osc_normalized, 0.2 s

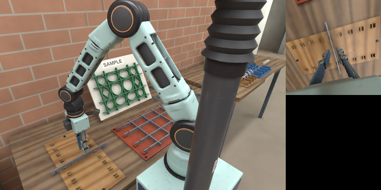R 427 201 67, 1 0 -100, -100 0 -1, 27. Base. Camera -186 391 650, 66 -59 -48, -67 -75 0

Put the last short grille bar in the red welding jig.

[0.007, -0.011, -0.119, 0.000, 0.000, 0.000, 0.61, 0.000, 0.000, 0.000]
